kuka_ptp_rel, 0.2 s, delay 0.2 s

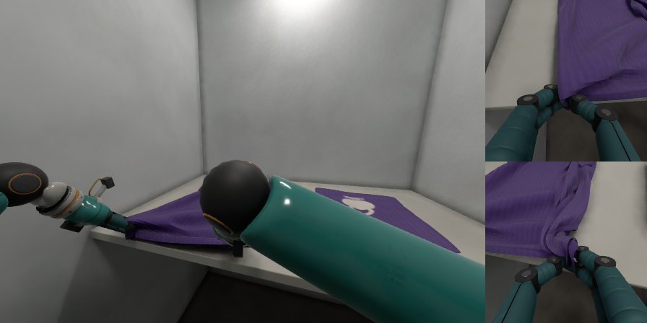R joints 52 11 -51 97 2 -90 153, 523 40 63, 70 5 -71, 6 -100 -1, 0, tips 0 -3 145, 12 4 147, -12 2 147. L joints 24 37 2 94 -136 65 -98, 577 356 41, 66 -20 -72, -28 -96 1, 0, tips 0 5 146, 12 -4 148, -12 -6 147. Torso joints 480. Base. Head 5 10. Camera 201 8 292, 98 9 -17, 9 -100 0

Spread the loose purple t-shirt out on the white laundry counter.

R: PTP_REL {A1 0.12, A2 -0.17, A3 0.02, A4 -0.07, A5 -0.01, A6 -0.13, A7 -0.01}
L: PTP_REL {A1 0.14, A2 0.04, A3 -0.04, A4 0.24, A5 -0.08, A6 0.27, A7 0.28}
